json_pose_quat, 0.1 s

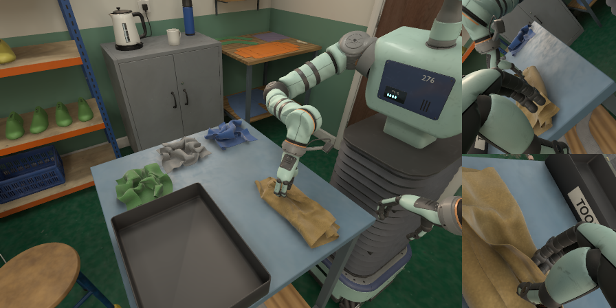R 528 -35 44, -13 -5 -99, 93 34 -14, 17, tips 13 24 104, 17 53 105, 4 54 105. L 445 221 112, 0 -14 -99, -4 99 -14, 48, tips 13 -9 104, 18 -69 106, 4 -70 105. Base. Camera 935 335 576, -41 -68 -60, -85 52 -1
{"right": {"position": [0.528, -0.035, 0.044], "rotation": [0.039, -0.570, -0.819, 0.059], "gripper": 0.017, "thumb": [0.013, 0.024, 0.104], "index": [0.017, 0.053, 0.105], "middle": [0.004, 0.054, 0.105]}, "left": {"position": [0.445, 0.221, 0.112], "rotation": [0.001, -0.020, 0.997, -0.069], "gripper": 0.048, "thumb": [0.013, -0.009, 0.104], "index": [0.018, -0.069, 0.106], "middle": [0.004, -0.070, 0.105]}, "base": [0.000, 0.000, 0.000]}

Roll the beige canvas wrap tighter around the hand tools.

{"right": {"position": [0.529, -0.035, 0.044], "gripper": 0.009, "thumb": [0.013, 0.028, 0.104], "index": [0.017, 0.048, 0.105], "middle": [0.004, 0.049, 0.105]}, "left": {"gripper": 0.049, "thumb": [0.013, -0.008, 0.104], "index": [0.018, -0.069, 0.105], "middle": [0.003, -0.069, 0.105]}}
